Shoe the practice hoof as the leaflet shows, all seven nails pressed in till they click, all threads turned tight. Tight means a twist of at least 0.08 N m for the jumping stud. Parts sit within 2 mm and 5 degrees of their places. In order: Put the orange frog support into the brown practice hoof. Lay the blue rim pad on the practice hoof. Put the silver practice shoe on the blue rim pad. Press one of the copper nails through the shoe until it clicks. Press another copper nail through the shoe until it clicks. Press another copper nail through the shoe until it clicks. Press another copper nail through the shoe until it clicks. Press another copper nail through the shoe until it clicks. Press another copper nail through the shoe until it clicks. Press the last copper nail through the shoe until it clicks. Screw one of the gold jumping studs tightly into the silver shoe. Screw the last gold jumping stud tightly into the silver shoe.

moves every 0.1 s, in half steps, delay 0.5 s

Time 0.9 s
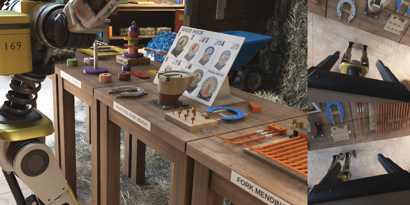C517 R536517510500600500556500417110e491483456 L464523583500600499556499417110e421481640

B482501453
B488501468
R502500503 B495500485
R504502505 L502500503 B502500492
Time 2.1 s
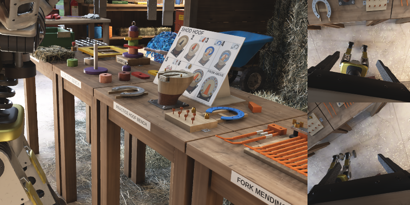C517 R507517459500600500521500402110e446483426 L467523554500600499521499402110e450481622

B540498431
B536498437
B532498445
R498500501 B526498455
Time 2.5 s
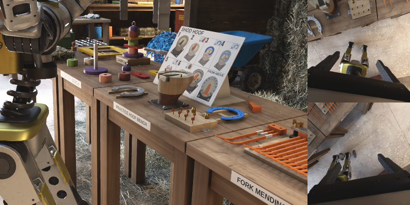C517 R506517440500600500501500400110e440483421 L488523541500600499500499400110e484481612

B518499468
B510500482
R500498503 L497498502
hold
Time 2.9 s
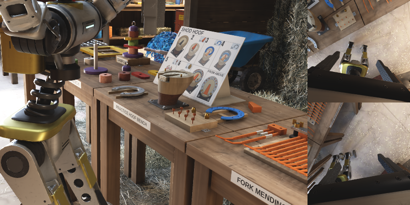C517 R502517423500600500481500402110e433483417 L504523526500600500481500402110e515481596

hold
L500500500
hold
hold
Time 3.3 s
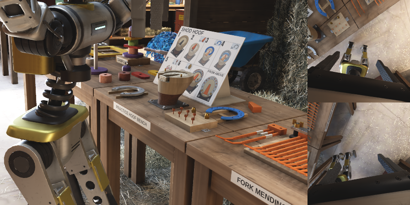C517 R500517418500600500474500403110e431483416 L509523520500600500474500403110e524481589

L511508511500486500490
L526518523500472500500
L540528535500458500500
L550536544500446500500
L563546554500430500500e497520564
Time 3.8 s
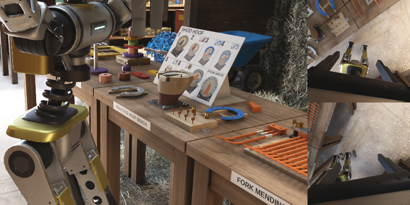C517 R500517418500600500475500403110e431483417 L508523520500600500474499403110e524481590

L574554564500418500500e492524570
L580556569500412500500e492528570
L581558571500412500500
L580558569502412499500
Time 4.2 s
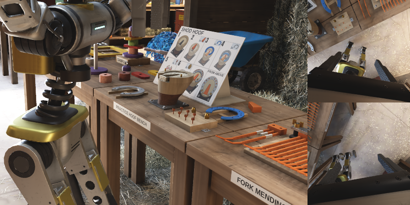C517 R500517418500600500475500403110e431483417 L515527526500600500499500400100e524485598

L580558569502410499500
L580558569500410497500e489530541
L581558571500410497500e490526536
L581556571502412499500e494526528
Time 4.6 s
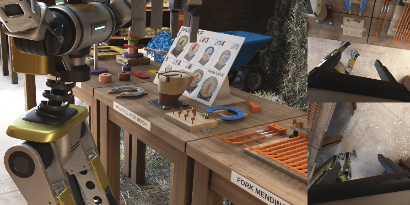C517 R500517418500600500475500403110e431483417 L532539540499600499559500419100e523491614

L581558571500412500500e499530521
L580558569500410500500e501528514
L580556569502410499500e505522506
L582556568502412499500
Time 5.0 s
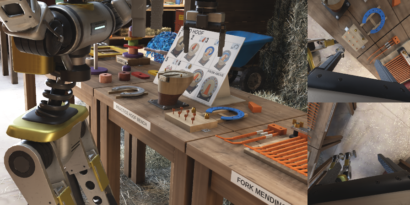C517 R500517418500600500475500403110e431483417 L549553556500600500597500475100e521498623

L582558568500412497500
L582558568500412497500e521540491
L582558568502412499500
L578558563500416500500
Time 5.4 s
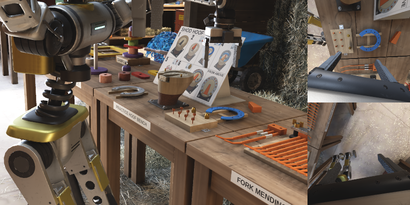C517 R500517418500600500475500403110e431483417 L567566572499600500590501543100e521504626

L570556557499422498500
L555552543500440497500
L540548527500460497500
L521540511499480498500
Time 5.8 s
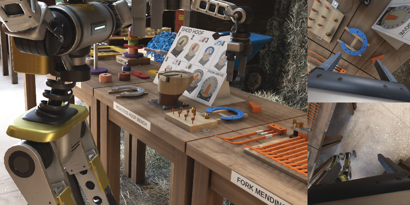C517 R500517418500600500475500403110e431483417 L585579587499600500543500590100e526512624

L507530502500494500500
L502518499
L500508497
hold
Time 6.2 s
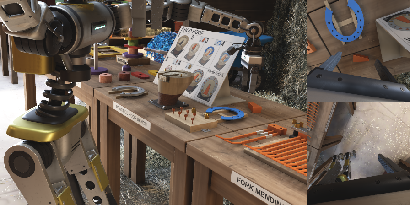C517 R500517418500600500475500403110e431483417 L599591600499600500492500600100e532520617

hold
L500500500
hold
hold
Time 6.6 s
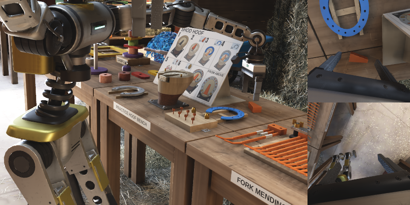C517 R500517418500600500475500403110e431483417 L601597601499600500486500599100e533523615

L518506506
L534516514
L527528512
L512538506
L505536503
L503530500
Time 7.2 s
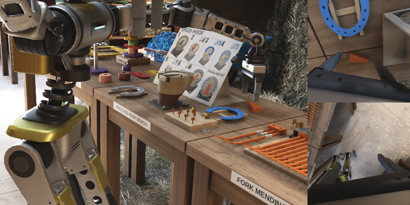C517 R500517418500600500475500403110e431483417 L602597601500600500486500599100e534524614

L502518499
hold
hold
hold
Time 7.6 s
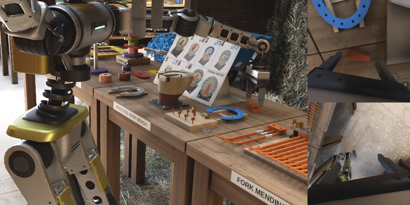C517 R500517418500600500475500403110e431483417 L606605603499600500486500599100e536532607

hold
L500500500500502500460
L500500500500502500460
L500500500500500500461
hold
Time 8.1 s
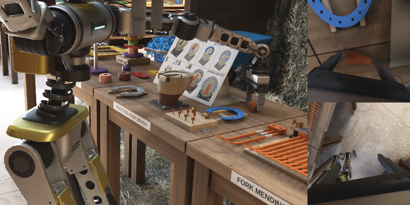C517 R500517418500600500475500403110e431483417 L606607603500600500486500599100e537533606

hold
hold
hold
hold
L500482500
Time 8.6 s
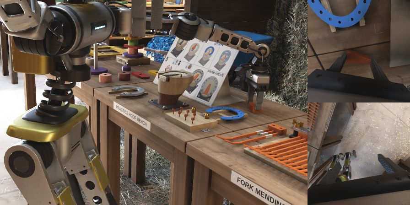C517 R500517418500600500475500403110e431483417 L606607603500600500487500599069e537533606

L500460500
L500432500
L498410501
L498392501
L497386500
L486384501500506500500
L470390504500512500500e473436534
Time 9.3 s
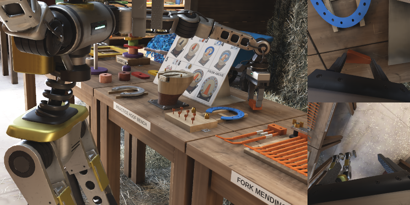C517 R500517418500600500475500403110e431483417 L606601603500600500487500599069e536528608

L445416508500522500500e456444560
L422446511498532501500e439462581
L403474516498540501500
L390498516500544503500
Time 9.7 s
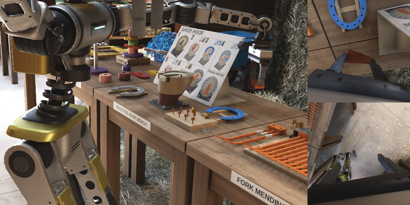C517 R500517418500600500475500403110e431483417 L606577603500600500488500599069e533515612

L384512515501548502500
L383516516498548501500
L382516515498548501500
L382518515500548503500
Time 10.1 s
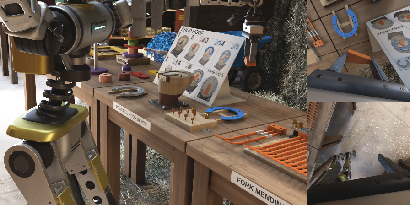C517 R500518418500600500475500403110e431483417 L592561605501600500507500600069e520507629

L383518516500550503500
L383518516500550503500
L389520514501546502500
L399522514501542502500
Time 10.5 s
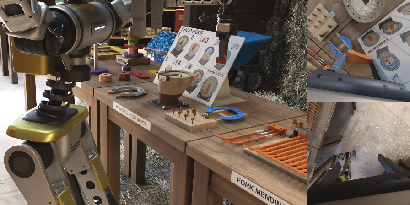C517 R500517418500600500475500403110e431483417 L566563608501600500542500591069e502516647

L422526511500532503500e432548508
L449530507500520503500e444520506
L474528505500510503500e462502504
L491522502
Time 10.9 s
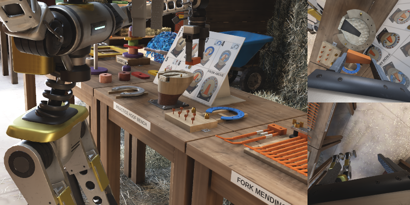C517 R500517418500600500475500403110e431483417 L540566611501600500572500569069e484533655

L500516500
L500508500
L500504500e498492501
hold
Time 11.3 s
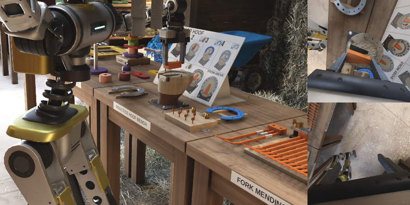C517 R500517418500600500475500403110e431482416 L525572613500600500585500553069e471539656

hold
hold
hold
L501504502495502509500
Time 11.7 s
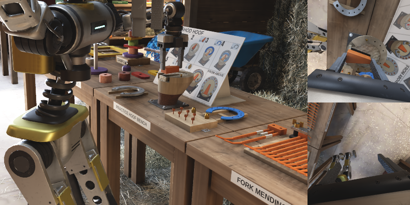C517 R500517418500600500475500403110e431483417 L525575613500600500585500552069e470538657

L502508503489502519500
L504514502489500519500
L504514502491500512500
L507510505497500505500
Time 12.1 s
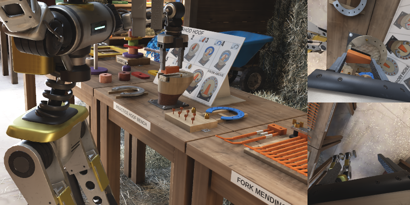C517 R500517418500600500475500403110e431483417 L525575613500600500585500552069e470538657

L509504505
L505504503503500495500
L501508502507500487500
L500510500511500481500
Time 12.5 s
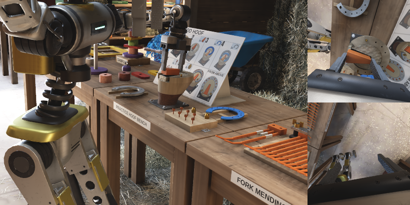C517 R501517418500600500475500403110e431483417 L526578614487599492585515551069e473536657

L500510500511498481500
L500510500507498489500
L500508500
L500506500500500500500
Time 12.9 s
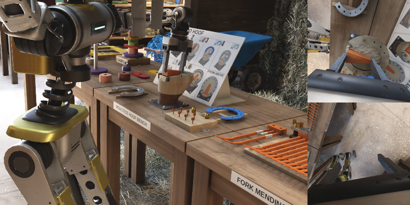C517 R500517418500600500475500403110e431483417 L527579614491599495585510551069e472536657

hold
hold
L500506500500500500516
hold
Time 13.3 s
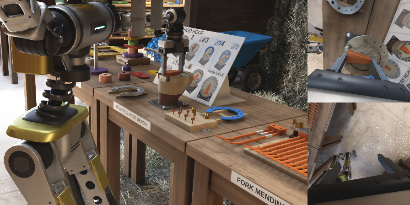C517 R500517418500600500475500403110e431483417 L526580614500600500585500552069e470537657

hold
hold
hold
hold
L500500500
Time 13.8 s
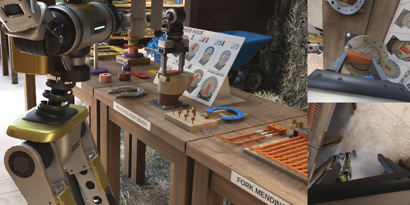C517 R500517418500600500475500403110e431483417 L526580614500600500585500552085e470537657

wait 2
L500484500
L504466499
L528458488
L554458475500500500461
L578476464
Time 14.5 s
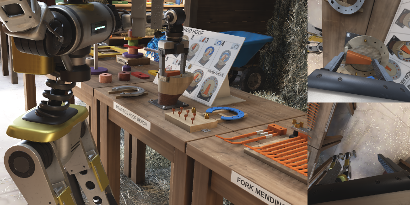C517 R500517418500600500475500403110e431483417 L526581614500600500585500552085e470537657

L593496457
L599512455
L599518455500498500500e593456457
L601520456e588460451
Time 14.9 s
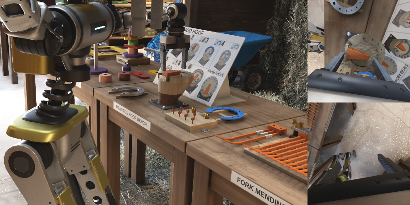C517 R500517418500600500475500403110e431483417 L531573612500600500585499552083e478533656

L601520456e585468443
L598526456e580478437
L596534457e575486430
L587548462
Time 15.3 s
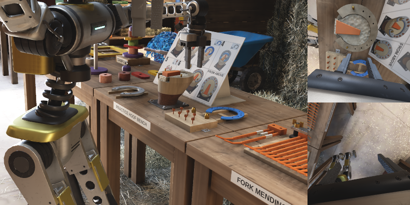C517 R500517418500600500475500403110e431483417 L551573603499600500585500552046e500523649

L574562467
L548568480499498498500
L522562493
L506548501500500497500
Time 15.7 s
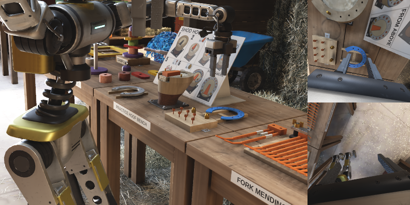C517 R500518418500600500475500403110e431483417 L573578593499600500585501553046e518517635

L501532502
L501518502
L501508502
hold
